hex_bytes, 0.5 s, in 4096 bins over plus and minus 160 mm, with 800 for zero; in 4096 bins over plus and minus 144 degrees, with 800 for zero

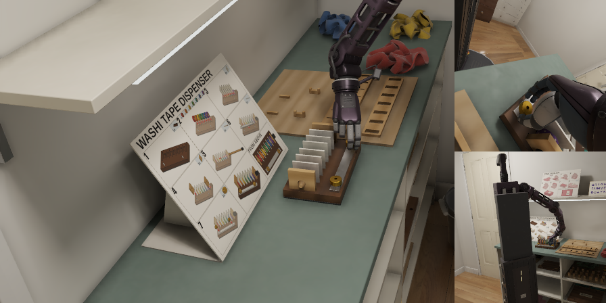R 201 739 1164, -5 100 0, -9 0 -100, 32, tips 13 17 104, 20 62 105, 5 62 105, -8 34 52, -18 33 47. Base. Camera 785, -7 53 85, 99 14 0

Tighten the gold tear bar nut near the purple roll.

80D8098017D88004979978008008008008008008008008008007F281A7FC7FE81C800800800
